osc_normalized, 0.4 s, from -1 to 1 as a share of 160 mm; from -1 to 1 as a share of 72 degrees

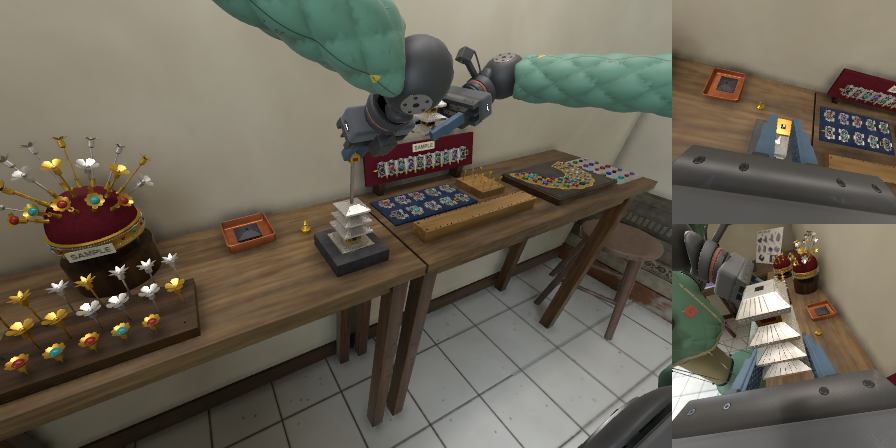R 614 -468 1066, -1 91 -42, 100 1 0, 53. L 611 -301 1044, 72 1 -70, 1 -100 0, 19. Camera 139 -45 1238, 76 -35 -55, -42 -91 0

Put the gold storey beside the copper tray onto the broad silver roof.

[0.000, 0.000, 0.000, 0.000, 0.000, 0.000, 0.21, -0.004, -0.003, -0.186, 0.000, 0.000, 0.000, 1.00]
